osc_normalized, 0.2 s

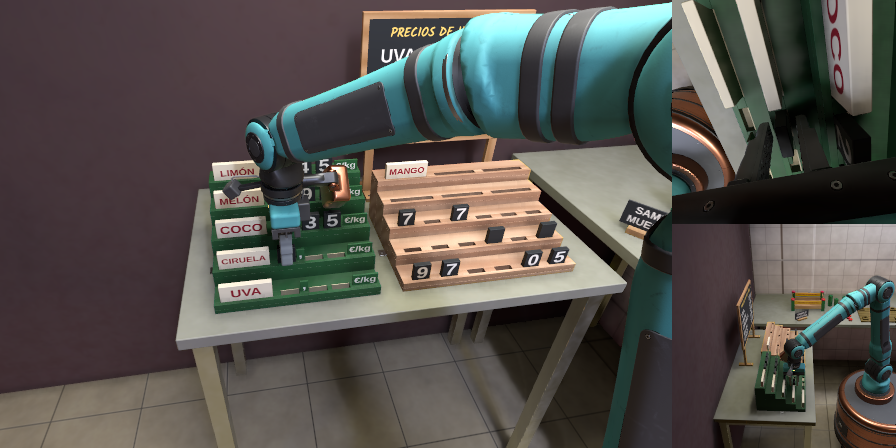R 417 519 28, 0 0 -100, 91 42 0, 26. Camera -169 280 526, 80 20 -57, 25 -97 2

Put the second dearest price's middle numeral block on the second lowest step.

[0.003, -0.003, 0.086, 0.000, 0.000, 0.000, 0.53]
